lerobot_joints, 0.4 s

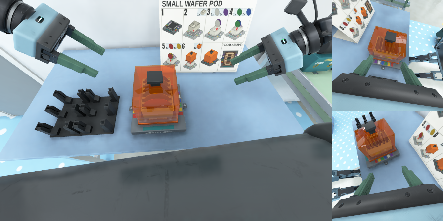R joints 101 80 -60 120 -61 64 -38, 446 -266 1008, 20 68 -70, 96 -28 0, 78. L joints 100 46 -45 106 -69 86 -33, 481 139 1057, -4 -70 -72, -100 7 -1, 78. Torso joints 372. Base. Head -8 60. Camera 192 -9 1257, 49 -7 -87, -14 -99 0
{"right_j1.pos": 100.9, "right_j2.pos": 80.4, "right_j3.pos": -60.1, "right_j4.pos": 120.3, "right_j5.pos": -60.6, "right_j6.pos": 64.1, "right_j7.pos": -37.7, "right_grip.pos": 71, "left_j1.pos": 100.2, "left_j2.pos": 45.6, "left_j3.pos": -45.0, "left_j4.pos": 106.3, "left_j5.pos": -69.3, "left_j6.pos": 86.5, "left_j7.pos": -33.3, "left_grip.pos": 71, "t1.pos": 372.4, "forward.pos": 0.0, "left.pos": 0.0, "turn_left.pos": 0.0, "pan.pos": -7.8, "tilt.pos": 60.3}

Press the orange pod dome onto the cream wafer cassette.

{"done": true}
